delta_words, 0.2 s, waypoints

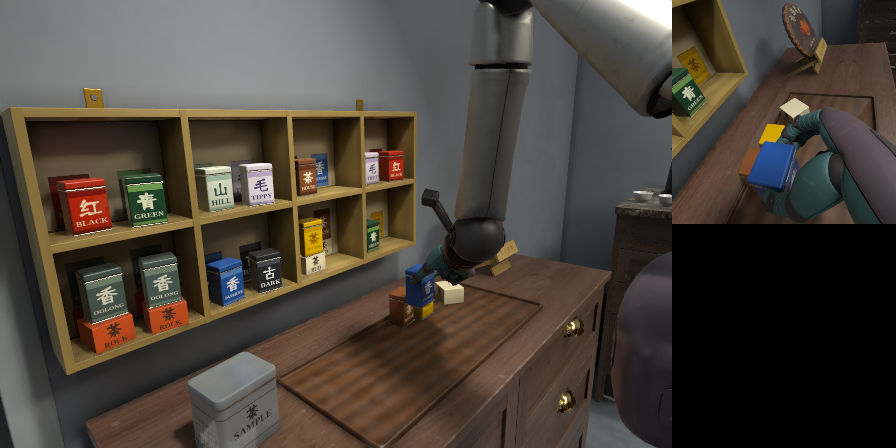R 169 291 775, -52 68 51, 70 0 72, 47, tips 15 16 124, 24 78 125, 7 78 125, -10 41 57, -22 41 52. Base. Camera 1241, -1 22 97, 100 4 0

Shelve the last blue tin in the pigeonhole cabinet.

R left 37 up 82 away 11 cw 4 close 15t501516497i499492499m500491498r500501499l500500499 B500500500
